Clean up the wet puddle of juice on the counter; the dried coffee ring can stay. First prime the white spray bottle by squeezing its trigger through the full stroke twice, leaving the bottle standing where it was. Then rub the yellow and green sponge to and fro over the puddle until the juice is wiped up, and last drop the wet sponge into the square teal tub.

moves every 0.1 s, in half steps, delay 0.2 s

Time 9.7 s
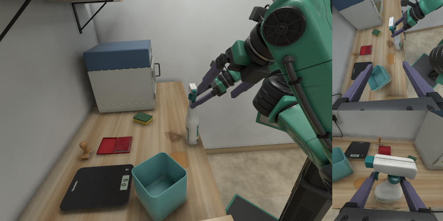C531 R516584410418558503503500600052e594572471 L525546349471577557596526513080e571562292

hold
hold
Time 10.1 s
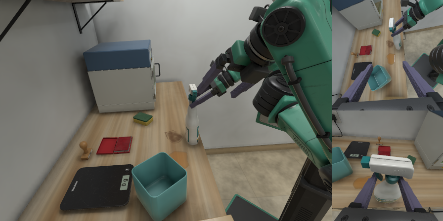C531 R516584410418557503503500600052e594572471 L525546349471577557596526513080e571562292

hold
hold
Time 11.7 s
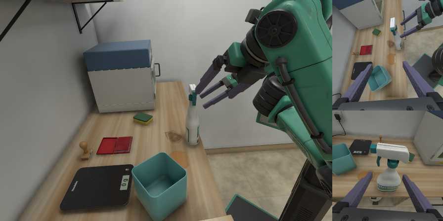C531 R530582409418557503503500600080e596571473 L523547350470577557595526515080e570563293

R534482536 L432552565499480494500
R521488525 L432552567499480494500
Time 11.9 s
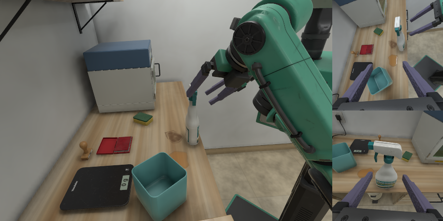C531 R536580413418557503503500600080e599568477 L517552356469577555595524520080e567564293

R511494511 L430552564501480494500
R504496502500500500500 L428554564503480494500
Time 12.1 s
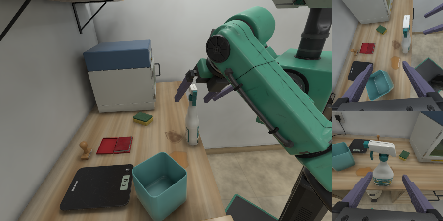C531 R539578416418557503503500600080e604567481 L509558363467579552594521527080e564561292

L428554564502480496500
L430552566500480496500
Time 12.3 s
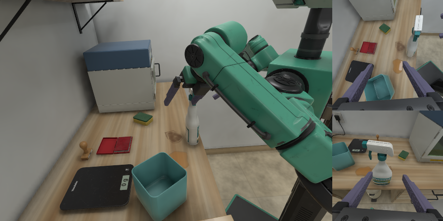C531 R539578417418557503503500600080e606567481 L501564370466580550592518534080e559557293

R504500500 L432552569501478494500
L435552571501478494500
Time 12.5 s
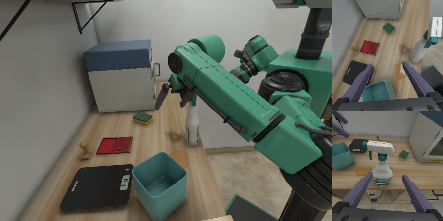C531 R539578417418557503503500600080e606567481 L493570377464580548590516540080e553553294

L443552574500480496500
L450552581500478496500
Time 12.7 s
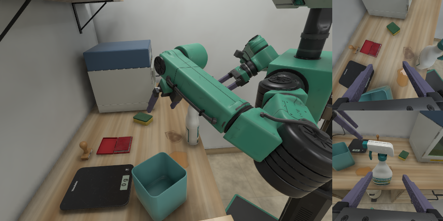C531 R539578417418557503503500600080e606567481 L486576385463582545587513547080e543550297

L462552586501478494500
L471550591501478494500
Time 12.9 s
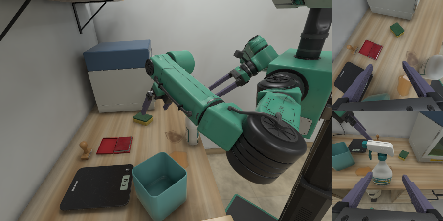C531 R539578417418557503503500600080e606567481 L479582393462583542584511553080e533550302

L477550594501478494500
L479548596503478494500
